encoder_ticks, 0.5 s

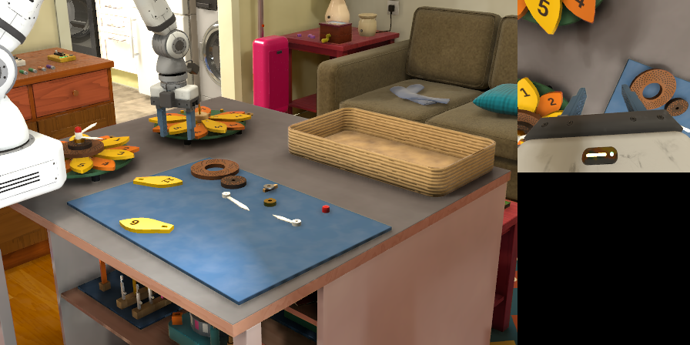R joints 7 35 121 0 24 -27, 505 -57 79, 1 0 -100, 34 -94 0, 66. Torso joints 546. Base. Camera -577 -1378 625, 67 65 -36, 69 -73 -2
2131,2443,3421,2048,2324,1737,66,546,0,0,2048

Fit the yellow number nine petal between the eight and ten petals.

2300,2390,3552,2044,2249,1888,66,546,0,0,2048
